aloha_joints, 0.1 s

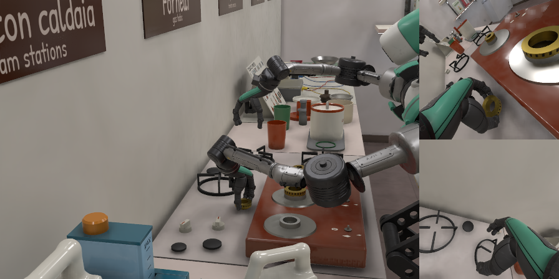R joints 107 53 -85 103 -120 88 -107, 597 -235 189, 0 1 -100, 91 -42 0, 71, tips 15 3 124, 24 90 125, 6 90 125, -10 41 66, -21 39 59. L joints 79 24 -67 65 100 -79 -71, 569 46 24, 1 -1 -100, 26 97 -1, 43, tips 15 -17 124, 24 -75 125, 6 -75 125, -10 -40 62, -21 -39 56. Torso joints 182. Base. Camera 327 1400 644, 23 -93 -29, -97 -23 -3
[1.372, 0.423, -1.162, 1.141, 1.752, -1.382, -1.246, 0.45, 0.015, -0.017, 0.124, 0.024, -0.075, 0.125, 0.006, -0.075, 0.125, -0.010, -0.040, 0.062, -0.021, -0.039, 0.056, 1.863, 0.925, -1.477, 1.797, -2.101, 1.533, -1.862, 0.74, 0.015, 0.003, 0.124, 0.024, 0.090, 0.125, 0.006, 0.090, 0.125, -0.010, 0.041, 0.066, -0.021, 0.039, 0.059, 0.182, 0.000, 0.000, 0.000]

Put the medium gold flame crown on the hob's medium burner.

[1.399, 0.475, -1.132, 1.227, 1.762, -1.417, -1.172, 0.29, 0.017, -0.034, 0.121, 0.023, -0.065, 0.123, 0.006, -0.066, 0.123, -0.010, -0.040, 0.060, -0.020, -0.040, 0.055, 1.864, 0.925, -1.477, 1.799, -2.101, 1.534, -1.860, 0.74, 0.015, 0.003, 0.124, 0.024, 0.090, 0.125, 0.006, 0.090, 0.125, -0.010, 0.041, 0.066, -0.021, 0.039, 0.059, 0.182, 0.000, 0.000, 0.000]
